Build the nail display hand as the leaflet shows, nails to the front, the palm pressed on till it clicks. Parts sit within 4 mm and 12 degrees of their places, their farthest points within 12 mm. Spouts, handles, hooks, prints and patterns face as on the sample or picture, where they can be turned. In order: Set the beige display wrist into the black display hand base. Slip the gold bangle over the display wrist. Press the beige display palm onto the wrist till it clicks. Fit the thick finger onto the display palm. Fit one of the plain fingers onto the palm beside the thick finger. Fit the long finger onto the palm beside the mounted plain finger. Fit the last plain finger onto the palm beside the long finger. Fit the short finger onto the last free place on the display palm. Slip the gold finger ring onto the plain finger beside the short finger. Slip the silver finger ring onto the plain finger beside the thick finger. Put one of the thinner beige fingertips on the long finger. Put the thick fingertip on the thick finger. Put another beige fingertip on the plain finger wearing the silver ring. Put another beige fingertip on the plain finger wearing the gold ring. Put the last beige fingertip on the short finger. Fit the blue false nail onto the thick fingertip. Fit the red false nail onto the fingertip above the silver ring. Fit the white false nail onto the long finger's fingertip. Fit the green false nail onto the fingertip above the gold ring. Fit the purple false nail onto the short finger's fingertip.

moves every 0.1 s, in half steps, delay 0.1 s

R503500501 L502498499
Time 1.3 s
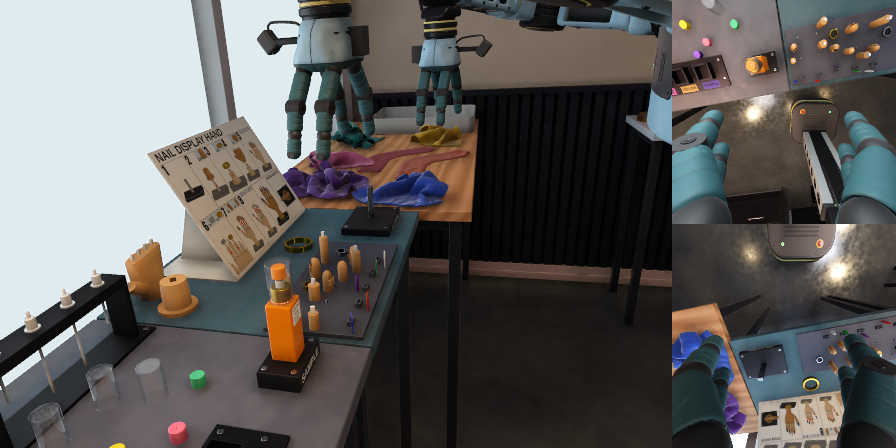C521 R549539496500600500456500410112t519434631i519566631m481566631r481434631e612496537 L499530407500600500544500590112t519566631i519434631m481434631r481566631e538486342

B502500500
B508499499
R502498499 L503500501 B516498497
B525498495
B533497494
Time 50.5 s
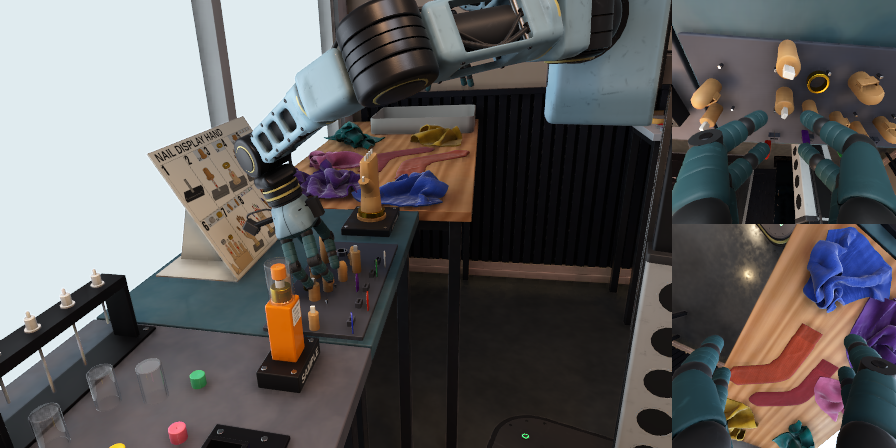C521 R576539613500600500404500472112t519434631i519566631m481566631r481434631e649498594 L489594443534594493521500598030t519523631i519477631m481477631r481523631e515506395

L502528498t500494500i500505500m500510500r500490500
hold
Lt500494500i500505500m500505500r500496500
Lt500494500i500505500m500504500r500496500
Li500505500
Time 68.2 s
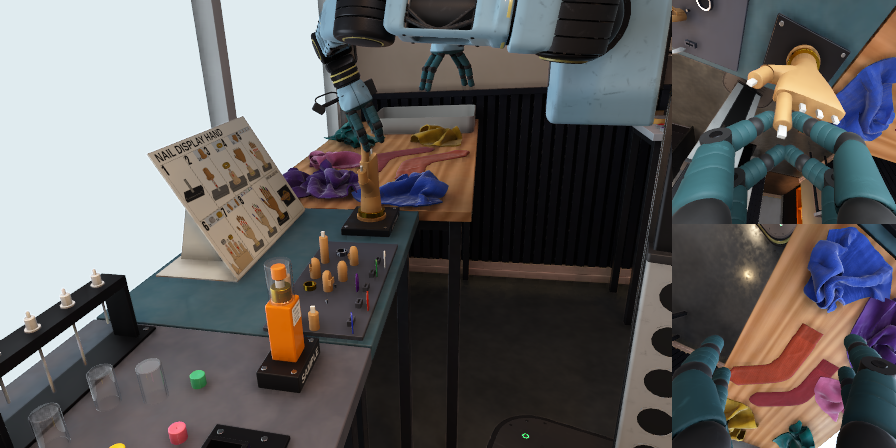C521 R576539613500600500404500472112t519434631i519566631m481566631r481434631e649498594 L518557525534594499489505599010t518512630i519486631m481496627r481506627e513494451

L500504496t500505500i500496500m500496500r500504500
hold
hold
Lm500493502r500506502
L502496496t500502501m500491503r500507503
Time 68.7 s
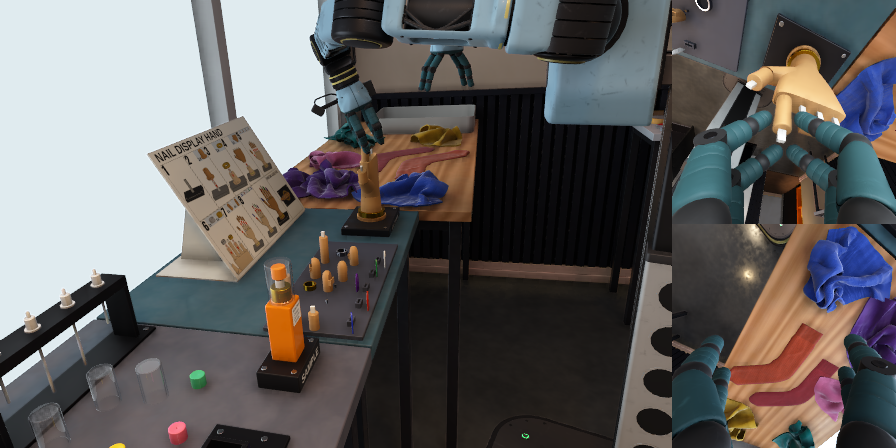C521 R576539613500600500404500472112t519434631i519566631m481566631r481434631e649498594 L517558525534594499489505599020t518517630i519481631m481491628r481510628e513494451

L502484496m500491503r500507503
L502468496r500505502
L500452498m500496501r500504501
L500444496t500502500i500498500m500496500r500504500
L498446490500494502500m500497500r500503500
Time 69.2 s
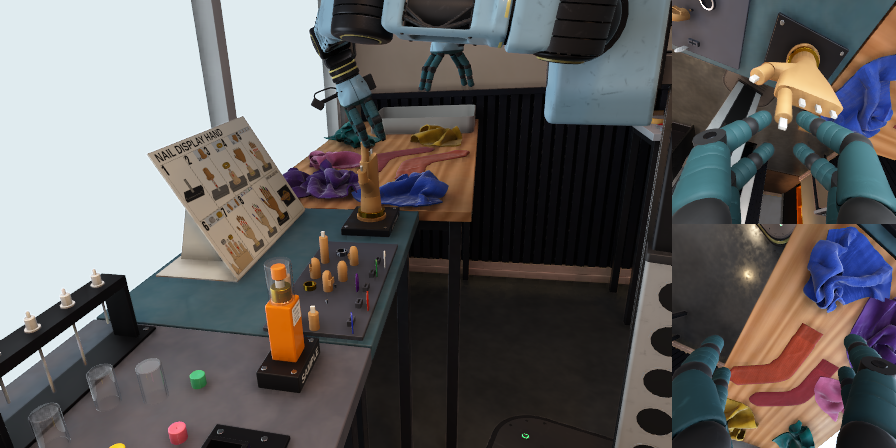C521 R576539613500600500404500472112t519434631i519566631m481566631r481434631e649498594 L517553525534594500489505599022t518519631i519481631m481482631r481518631e513492450

L491454480500486504500
L479472463500468508500
L466490445498452512500
L456512427496438516500
L451528417494430516500
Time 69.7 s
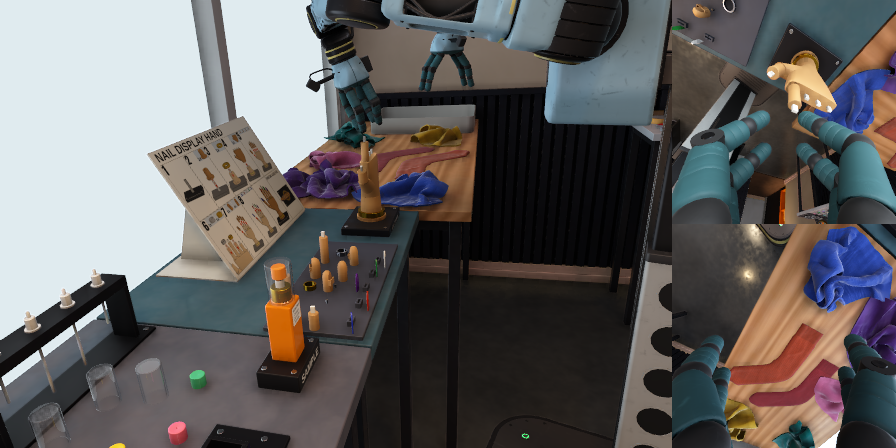C521 R576539613500600500404500472112t519434631i519566631m481566631r481434631e649498594 L514545520530595505473504596026t518521631i519479631m481479631r481521631e512487442

L449544414493426518500e493488414
L447552416488426516500e498492428
L447560416487424516500e500496442
L447568416484424514500e501504452
L447576418484426514500e501508460
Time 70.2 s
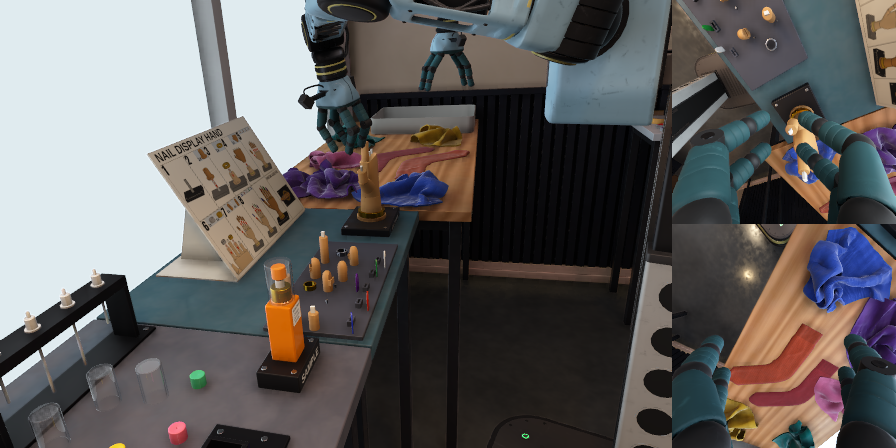C521 R576539613500600500404500472112t519434631i519566631m481566631r481434631e649498594 L502554503513599510427502568026t518521631i519479631m481479631r481521631e510485424

L449580420484428512500
L454582429484436508500
L462578441486448506500
L475566461490464504500
L487550476494480502500e494534502
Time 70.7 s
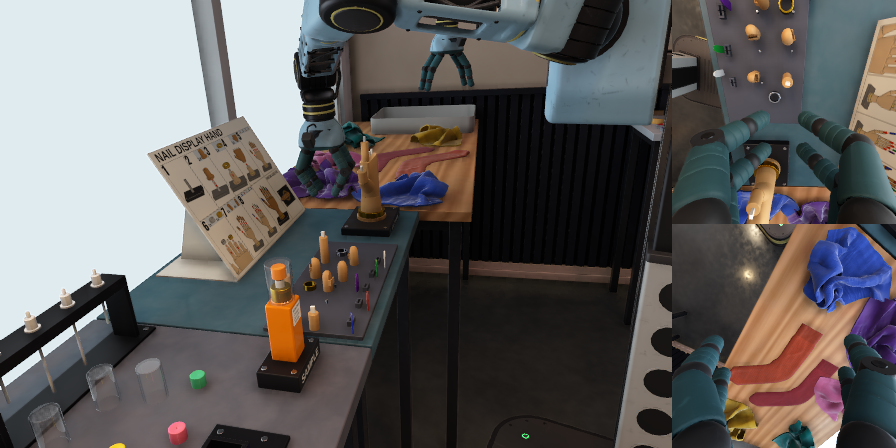C521 R576539613500600500404500472112t519434631i519566631m481566631r481434631e649498594 L491572487501600502403501523026t518521631i519479631m481479631r481521631e510488417

L496528488e496526500
L500512494e498518498
L502502498500500502500
hold
hold
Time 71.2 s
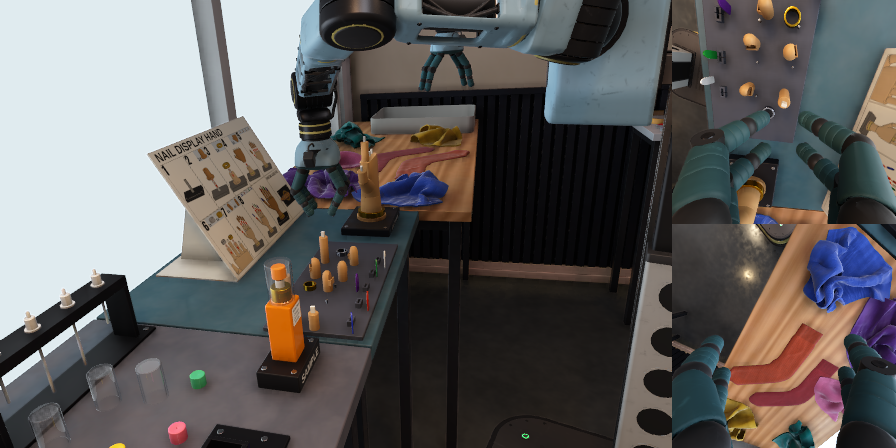C521 R576539613500600500404500472112t519434631i519566631m481566631r481434631e649498594 L489578484500600500401500514026t518521631i519479631m481479631r481521631e509492417

L498502498500484500500
L496506496500466500500
L492510494500446500500
L492512494500432500500
L490514494500426500500
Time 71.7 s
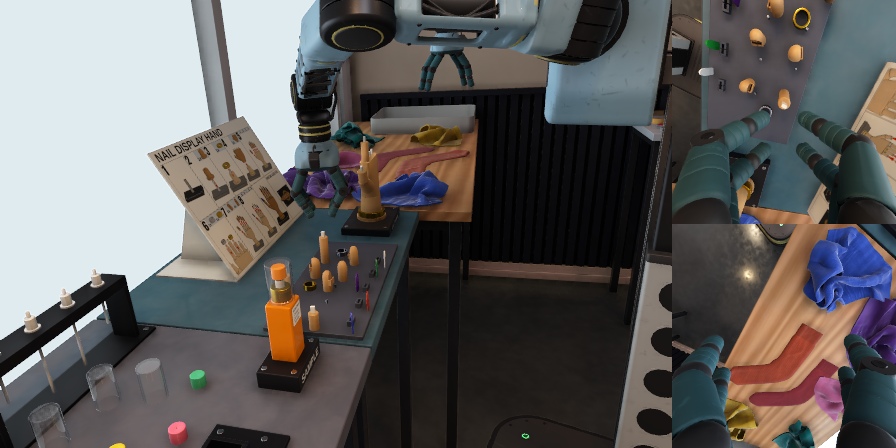C521 R576539613500600500404500472112t519434631i519566631m481566631r481434631e649498594 L489579484500600500400500498026t518521631i519479631m481479631r481521631e509493417

L490516494500422500500
L490516492500422500500
L492518492500424500500
L492518494502428502500
L492520494502436502500e498518500
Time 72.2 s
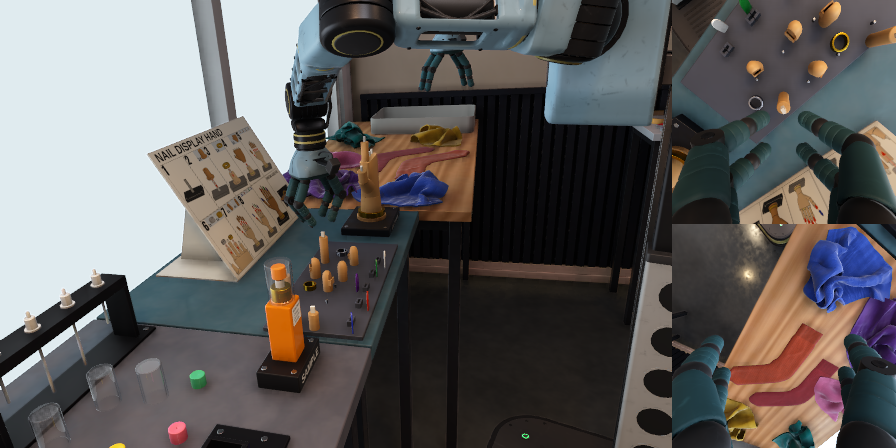C521 R576539613500600500404500472112t519434631i519566631m481566631r481434631e649498594 L486583483501600500417500444026t518521631i519479631m481479631r481521631e509494418

L496522496500456502500e498522502
L498526496500476500500e498522504
L500532498
L500534498
L502536498
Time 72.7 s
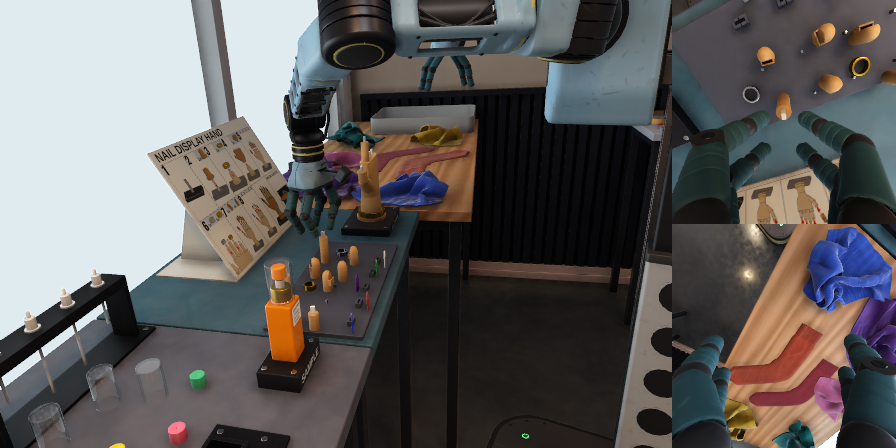C521 R576539613500600500404500472112t519434631i519566631m481566631r481434631e649498594 L485588483500600500438500421026t518521631i519479631m481479631r481521631e508498418

L502532498t500495500i500506500m500505500r500495500
L502522498t500497500i500505499m500505499r500495499
Lt500487495i500521492m500521492r500479492
Lt500496500i500505500m500504500r500496500
Lt500502501i500497501m500501501r500499501
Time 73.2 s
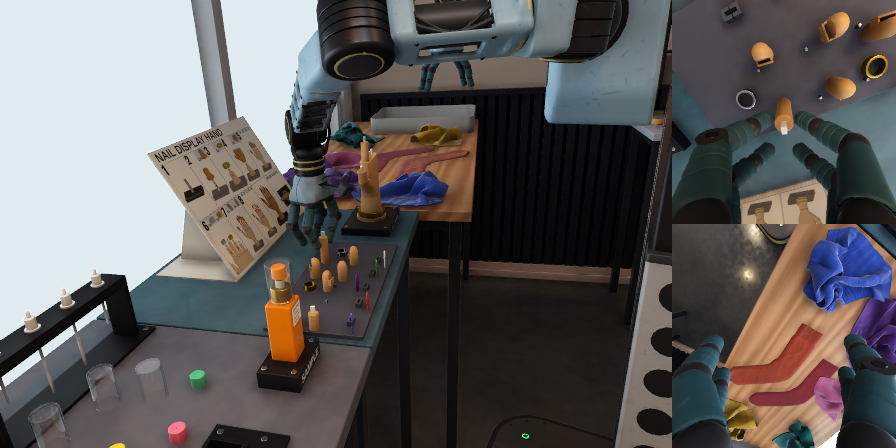C521 R576539613500600500404500472112t519434631i519566631m481566631r481434631e649498594 L485595483500600500438500421014t518516630i519485630m481486629r481514629e508501420

Lt500501501i500500501m500496503r500504503
Lt500487494i500521490m500517492r500483492
Lt500474486i500538476m500535477r500465477
Lt500470481i500542467m500539468r500462468
Lt500471482m500534471r500466471
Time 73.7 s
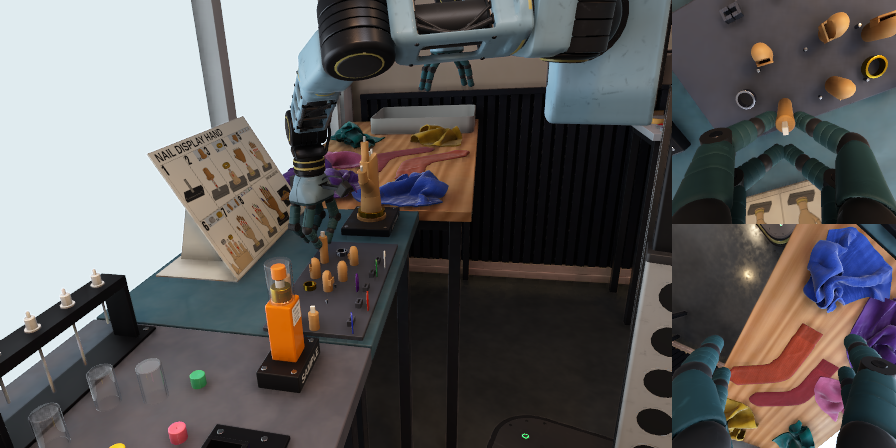C521 R576539613500600500404500472112t519434631i519566631m481566631r481434631e649498594 L485595483500600500438500421011t518514629i519487630m481495627r481505628e508501420

Lt500472483i500542467
hold
Lt500472484
hold
L502496498
L502486498
L502472500
L502458510500506500500
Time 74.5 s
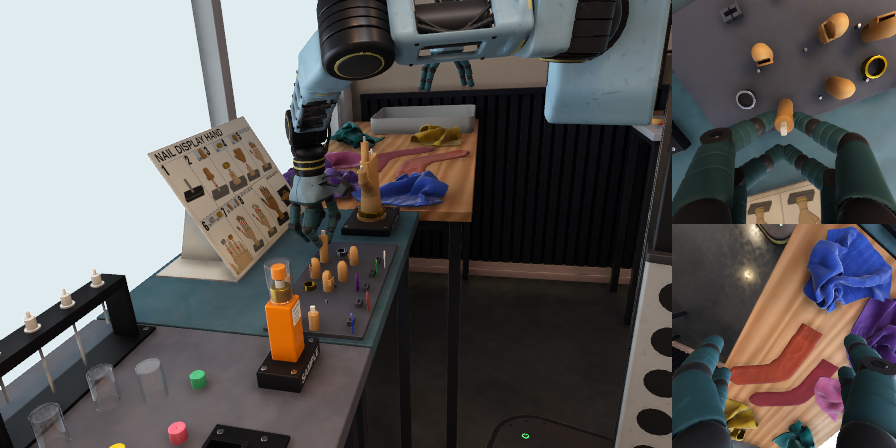C521 R576539613500600500404500472112t519434631i519566631m481566631r481434631e649498594 L485594483500600500438500421010t518513629i519487630m481495627r481505627e508501420

L505448524500516500500
L510438550500530498500
L512428572500544498500
L517420590502554498500
L521418597502560498500
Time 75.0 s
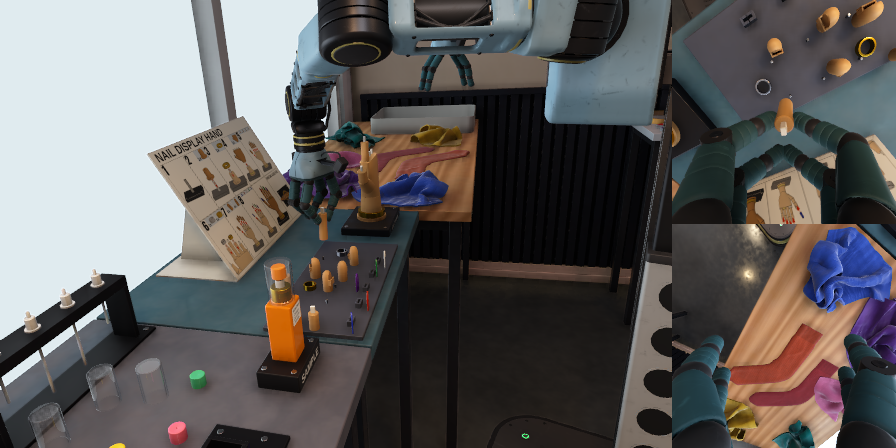C521 R576539613500600500404500472112t519434631i519566631m481566631r481434631e649498594 L486583490500600500427500432010t518513629i519487630m481495627r481505627e508497423

L527420599502564498500
L529422601500566498500
L533424601500568498500
L539424601500568498500
L547428599502570498500
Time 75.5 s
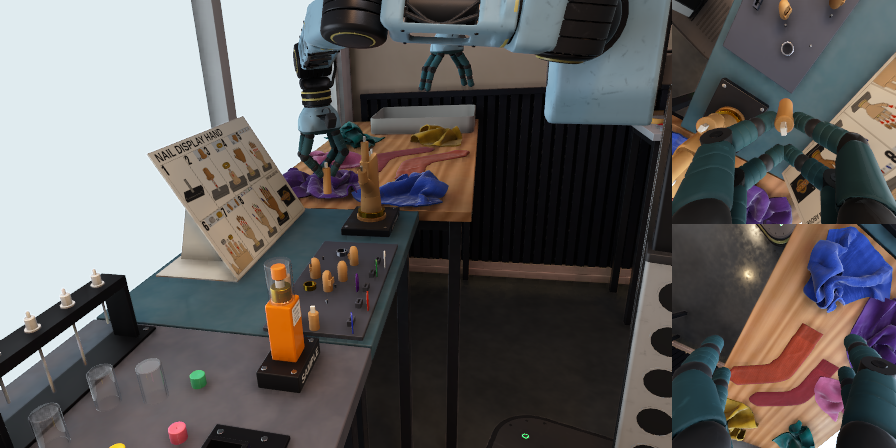C521 R576539613500600500404500472112t519434631i519566631m481566631r481434631e649498594 L491565512502600499404502473010t518513629i519487630m481495627r481505627e510492440

L555432596502570500500
L565442586502568500500
L574454570500562500500
L579474544500548498500i500542465
L579490520500536498500e515488522
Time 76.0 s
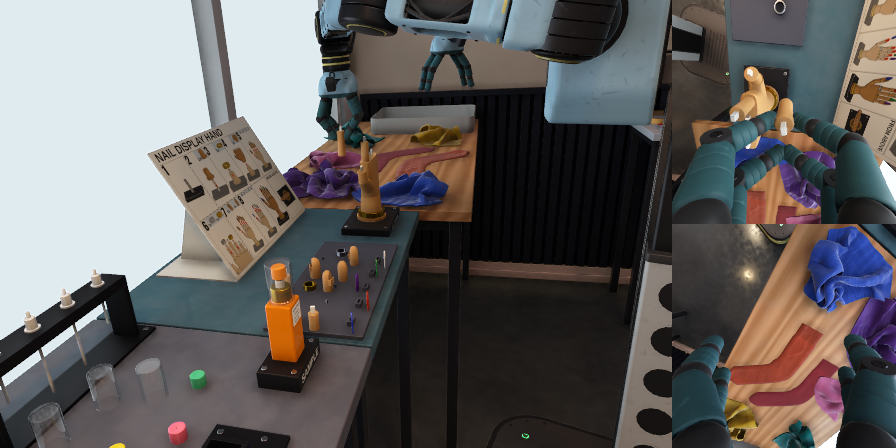C521 R576539613500600500404500472112t519434631i519566631m481566631r481434631e649498594 L503552532503600498403503524010t518513629i519487630m481495627r481505627e517490458

L566504500
L550508488502510500500
L530508487
hold
hold
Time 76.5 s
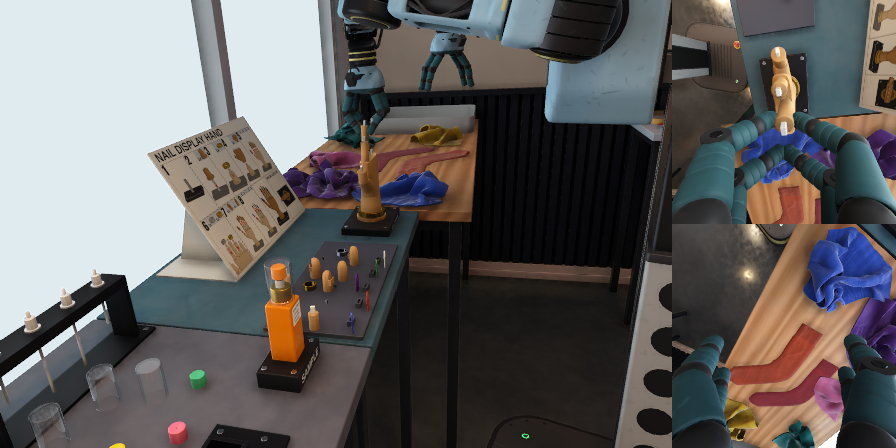C521 R576539613500600500404500472112t519434631i519566631m481566631r481434631e649498594 L516552534502600498408503539010t518513629i519487630m481495627r481505627e518487459

hold
L500502498500502498500
L500504496
L502510496
L502514496
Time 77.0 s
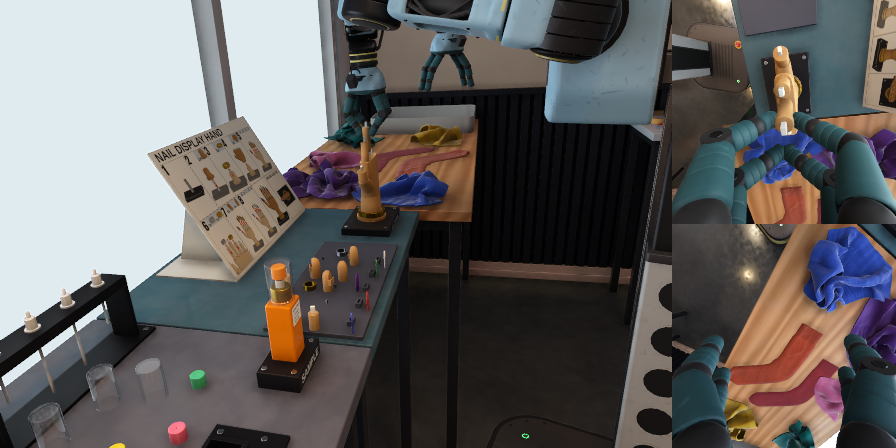C521 R576539613500600500404500472112t519434631i519566631m481566631r481434631e649498594 L517552534503600498409504540010t518513629i519487630m481495627r481505627e518488459

L502516496
L500516496
L500512498
hold
hold
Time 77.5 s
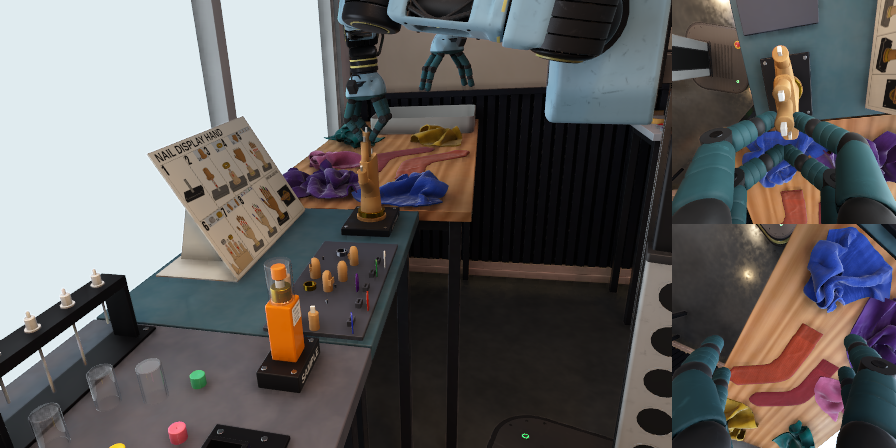C521 R576539613500600500404500472112t519434631i519566631m481566631r481434631e649498594 L517555534503600498409504540010t518513629i519488630m481495627r481505627e518489459

hold
L500508496
L500512496t500473485
L500514496
L500514496
L500514498
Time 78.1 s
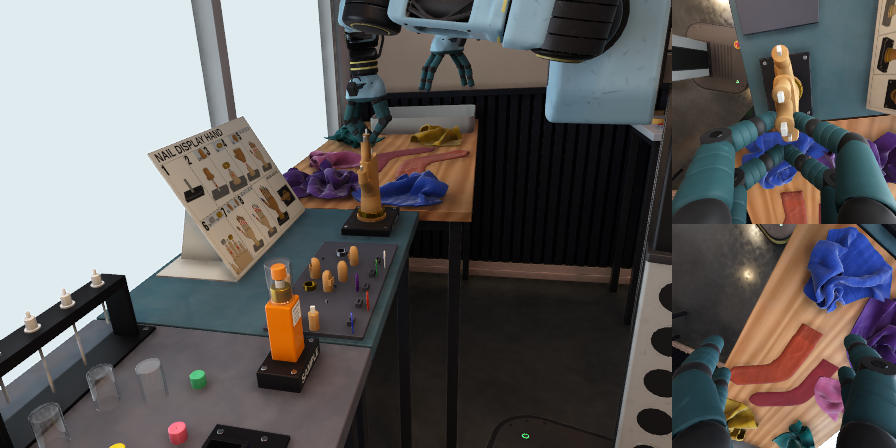C521 R576539613500600500404500472112t519434631i519566631m481566631r481434631e649498594 L517556534503600498409504540010t518513629i519488630m481495627r481505627e518490459

hold
hold
L500508498
L500504498t500479489i500535476m500527480r500473480
L500502498t500492497i500513494m500510494r500490494
Lt500501500i500499500m500499500r500501500
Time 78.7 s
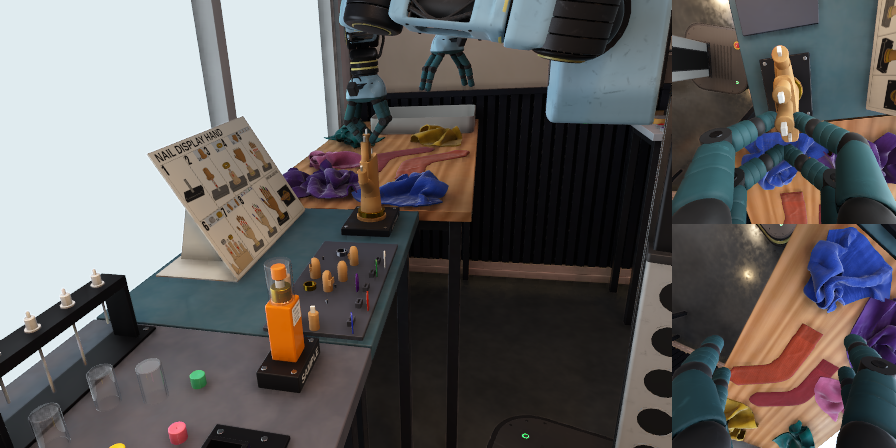C521 R576539613500600500404500472112t519434631i519566631m481566631r481434631e649498594 L517556534503600497409504540010t518514629i519488630m481495627r481505627e518490460

Lt500503500i500497500m500497500r500503500
Lt500503500
hold
L502498496
L502484496t500498500
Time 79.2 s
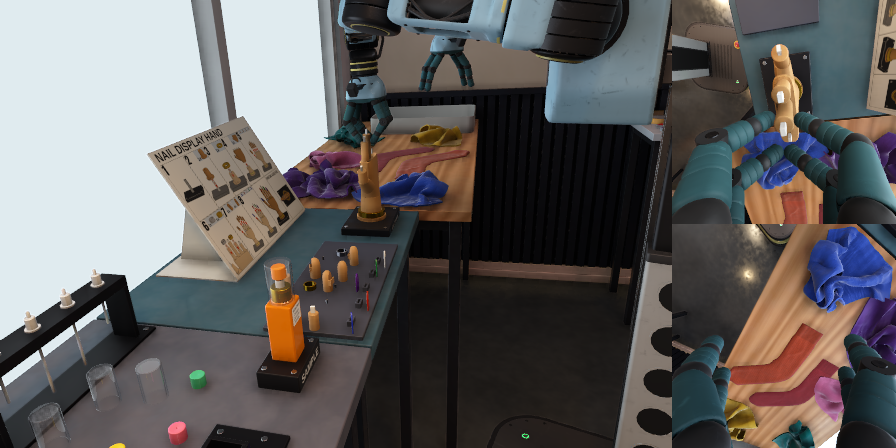C521 R576539613500600500404500472112t519434631i519566631m481566631r481434631e649498594 L517557534503600498409504540017t518517629i519484630m481492628r481508628e518490459

L502468496
L500452496
L500444496t500500499i500498500m500498500r500502500
L498444488t500501500
L491456476t500503501i500497501m500491502r500509502
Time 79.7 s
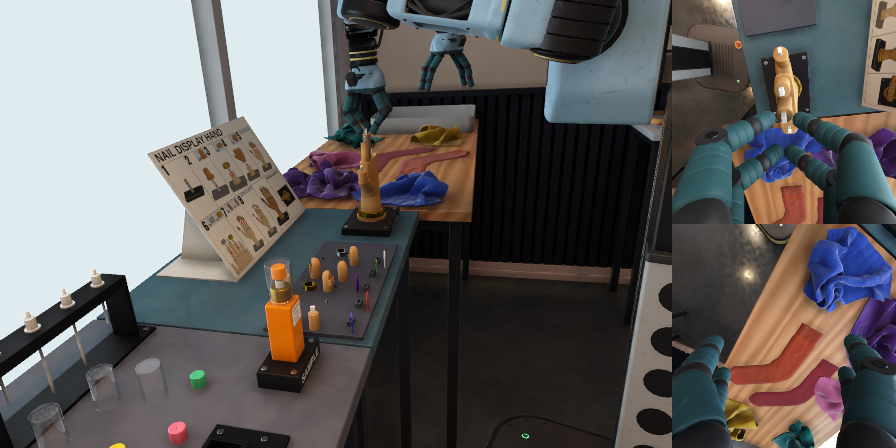C521 R576539613500600500404500472112t519434631i519566631m481566631r481434631e649498594 L517550534503600498409504540015t518515629i519484630m481492627r481508628e518487459

L478472451500500502500t500504502i500497501m500490503r500510503
L464490427t500504502i500497501m500490503r500510503
L453508403i500497501
L447522392m500496501r500504501
L446532386500500500500t500501500
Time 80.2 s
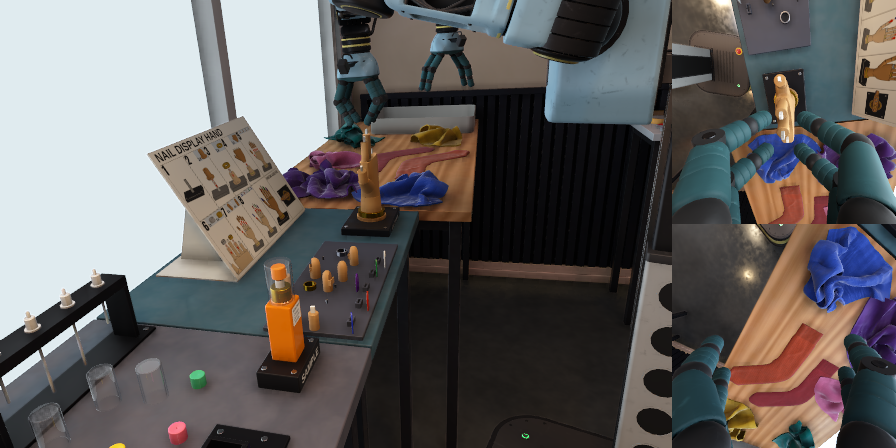C521 R576539613500600500404500472112t519434631i519566631m481566631r481434631e649498594 L511545524502600498408503540024t518520631i519480631m481481630r481519630e514484448

L446538386
L447542388e487516402
L447546388500500502500e493518406
L447550388e499518408
L447552388
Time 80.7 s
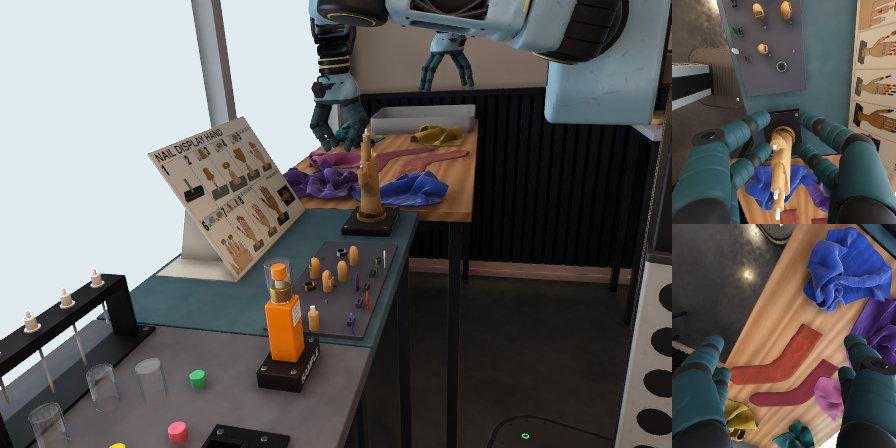C521 R576539613500600500404500472112t519434631i519566631m481566631r481434631e649498594 L499553500502600499408502540026t518521631i519479631m481479631r481521631e510487425

L449554390
L449556392
L449558394500500502500
L449560396
L451564395
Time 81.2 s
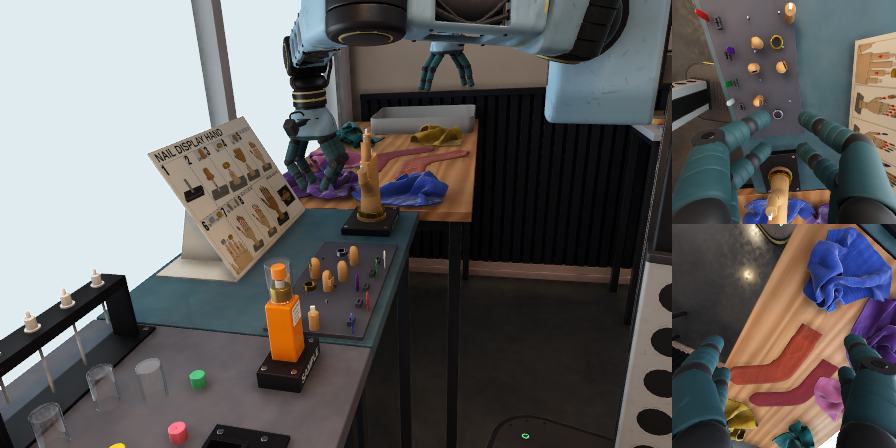C521 R576539613500600500404500472112t519434631i519566631m481566631r481434631e649498594 L488565476501600500408502540026t518521631i519479631m481479631r481521631e512493406

L453566399500500502500
L455570407
L461570419
L472560441
L485546464
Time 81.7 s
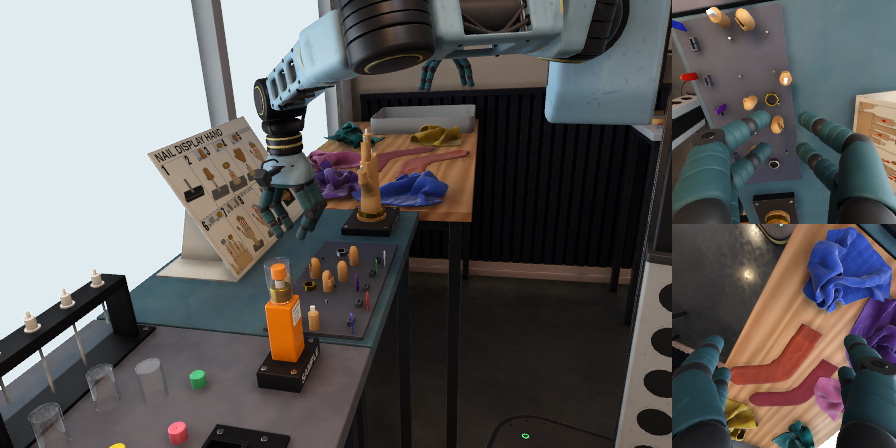C521 R576539613500600500404500472112t519434631i519566631m481566631r481434631e649498594 L477580455501600500409501540026t518521631i519479631m481479631r481521631e516499394

Re496502500 L495526482e498502502
hold
hold
L502498500
hold
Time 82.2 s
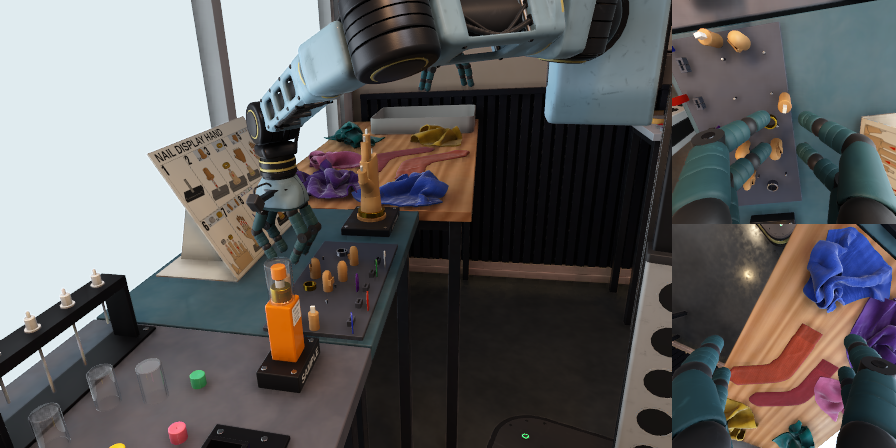C521 R576539613500600500404500472112t519434631i519566631m481566631r481434631e649498594 L475586451501600500409501540026t518521631i519479631m481479631r481521631e516500394

hold
hold
L502500500
hold
hold
L502498500
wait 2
L502510500
L502520498
L502530498
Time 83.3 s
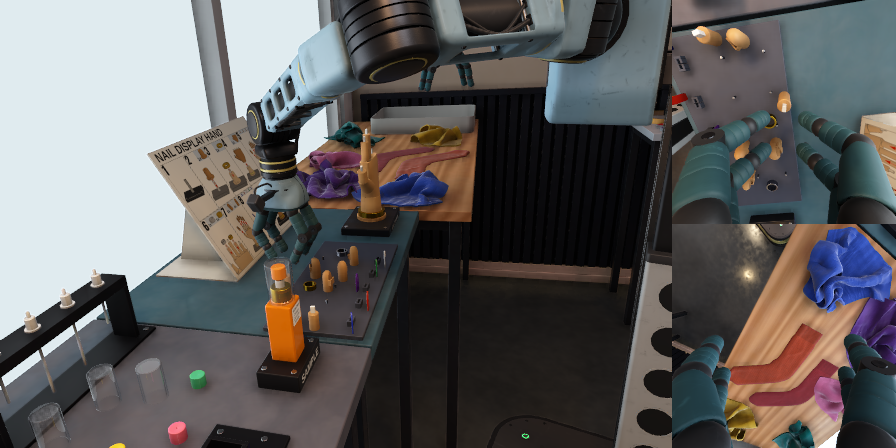C521 R576539613500600500404500472112t519434631i519566631m481566631r481434631e649498594 L475587451501600500408501540026t518521631i519479631m481479631r481521631e516500394

L502532498
L502534498
L502532498
L502530500
L502526500
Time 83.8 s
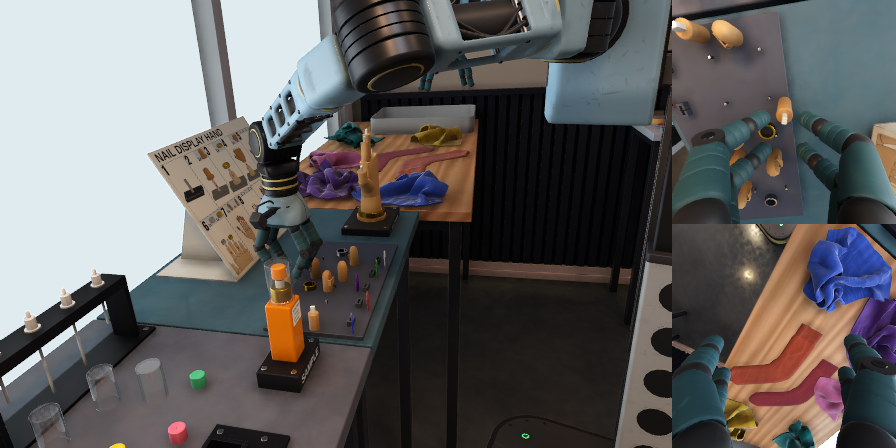C521 R576539613500600500404500472112t519434631i519566631m481566631r481434631e649498594 L475594451501600500409501540026t518521631i519479631m481479631r481521631e515503396

L502518500
hold
hold
L502498498t500495500i500505500m500505500r500495500
Lt500490500m500510500r500490500
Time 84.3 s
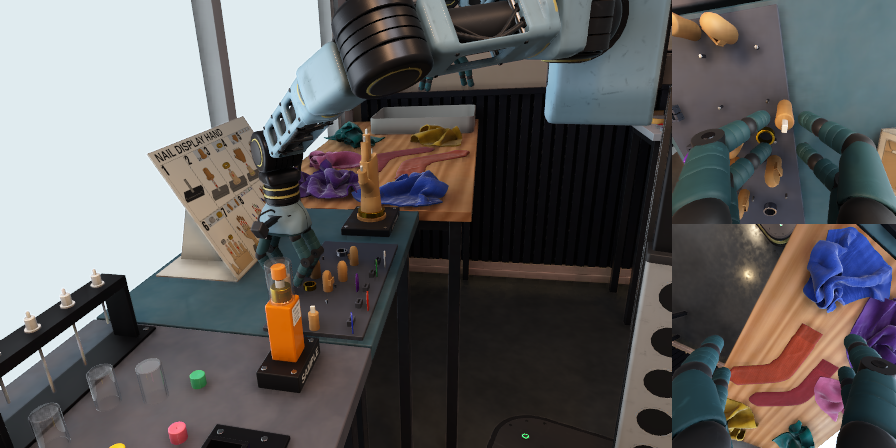C521 R576539613500600500404500472112t519434631i519566631m481566631r481434631e649498594 L475597451501600500409501540026t518521631i519479631m481479631r481521631e514504397

Lt500495500i500505500m500504500r500495500
Lt500495500i500505500m500505500r500495500
Lt500499500i500502500m500501500r500499500
Lt500487494i500520491m500519491r500481491
Lt500476486i500536478m500534478r500466478
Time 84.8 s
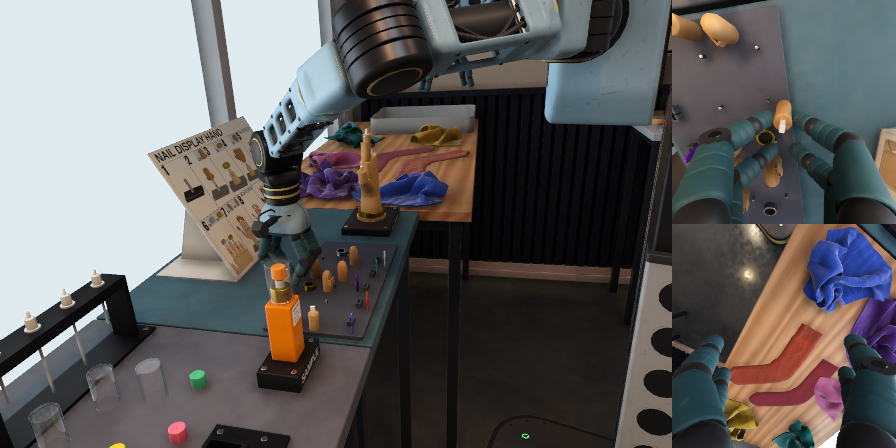C521 R576539613500600500404500472112t519434631i519566631m481566631r481434631e649498594 L475597451500600500409501540014t518514631i519484632m481487631r481513631e514504397

Lt500471481i500542468m500538470r500462470
Lt500473484i500541470m500531476r500469476
Lt500472483i500543467m500533474r500467474
Li500544465m500533472r500467472
Lt501472482
hold
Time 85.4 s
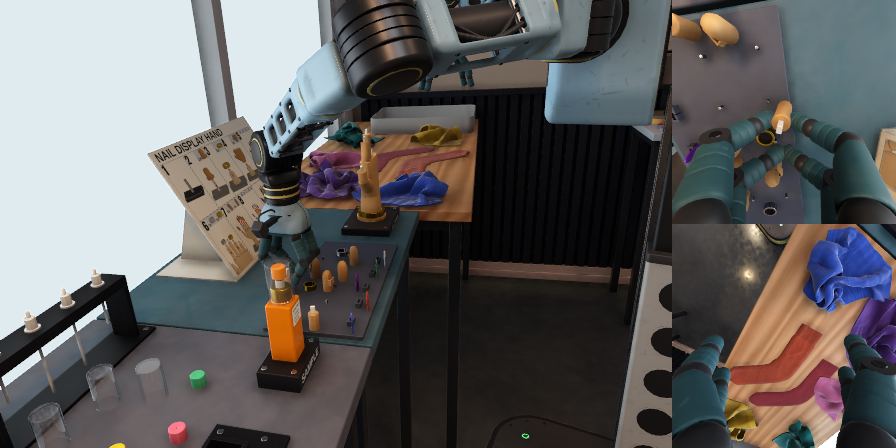C521 R576539613500600500404500472112t519434631i519566631m481566631r481434631e649498594 L475597451500600500409501540010t518511629i519485631m481495627r481505627e514504397

hold
L502486500
L502472506
L507452526500498500500
L513440548500496500500
